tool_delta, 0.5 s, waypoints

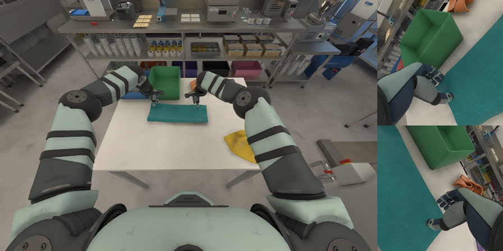R 47 559 526, 5 97 -22, -22 23 95, 44, tips 13 11 105, 17 68 105, 3 67 105, -11 68 102. L -196 550 526, 0 98 -21, 0 -21 -98, 41, tips 13 -13 104, 18 -66 106, 4 -66 105, -10 -66 103. Base. Head 0 56. Camera 1410, 0 83 56, 100 0 0

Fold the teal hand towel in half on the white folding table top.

R491513486473503522500t500499500i500501500m500502500r500502500 L498504447524499500501t500501500i500498500m500498500r500498500 B500500500
